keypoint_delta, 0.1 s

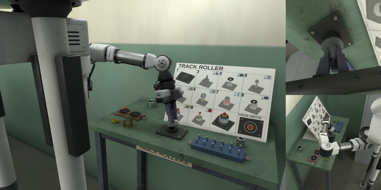R 123 315 729, 18 96 -19, 76 -1 65, 15. Base. Camera 387, 0 29 96, 100 0 0

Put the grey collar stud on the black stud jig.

R501506502507500506493500494
